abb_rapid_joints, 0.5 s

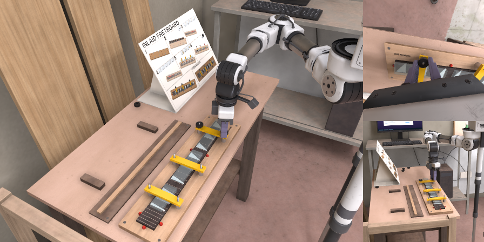R joints 43 93 -90 137 -88 88 -114, 538 140 61, 0 0 -100, -47 88 0, 25. Torso joints 616. Base. Camera 175 887 753, 46 -64 -62, -82 -57 -2
MoveAbsJ [43.4,93.1,-89.6,137.2,-87.8,88.0,-114.1], vmax, fine, tool0;
g_MoveTo 24.8;
Set_torso [615.9];
Set_base [0.0,0.0,0.0];

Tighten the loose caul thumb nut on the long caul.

MoveAbsJ [43.2,94.0,-90.3,137.2,-87.5,87.0,-45.4], vmax, fine, tool0;
g_MoveTo 13.9;
Set_torso [617.2];
Set_base [-0.1,0.0,0.0];
